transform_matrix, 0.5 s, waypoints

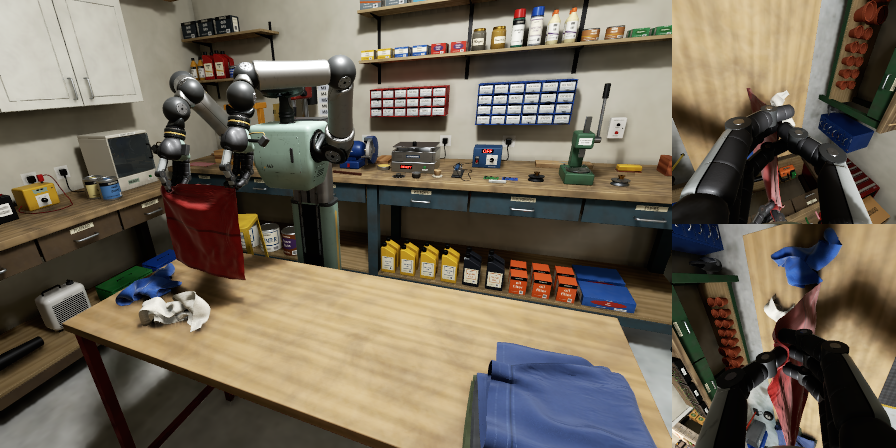R 630 -63 1197, 36 1 -93, -93 -3 -36, 0, tips 0 -5 142, 23 3 144, 0 12 147, -23 4 144. L 624 182 1228, 36 0 -93, 93 0 36, 0, tips 0 2 142, 23 2 144, 0 -14 149, -23 1 144. Base. Camera 1333 844 1463, -83 -42 -37, -43 90 -5
right matrix: 0.027 -0.932 0.361 0.630 -1.000 -0.026 0.008 -0.063 0.002 -0.361 -0.932 1.197; gripper: 0.000; thumb: 0.000 -0.005 0.142; index: 0.023 0.003 0.144; middle: 0.000 0.012 0.147; ring: -0.023 0.004 0.144
left matrix: -0.003 0.931 0.364 0.624 1.000 0.003 0.000 0.182 -0.001 0.364 -0.931 1.228; gripper: 0.000; thumb: 0.000 0.002 0.142; index: 0.023 0.002 0.144; middle: 0.000 -0.014 0.149; ring: -0.023 0.001 0.144
base: 0.000 0.000 0.000

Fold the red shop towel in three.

right matrix: 0.028 -0.906 0.423 0.643 -1.000 -0.028 0.007 -0.060 0.005 -0.423 -0.906 1.196; thumb: 0.000 0.002 0.138; index: 0.023 0.002 0.143; middle: 0.000 0.001 0.143
left matrix: -0.002 0.906 0.422 0.637 1.000 0.003 -0.001 0.190 -0.002 0.422 -0.906 1.229; thumb: 0.000 -0.007 0.138; middle: 0.000 0.002 0.143
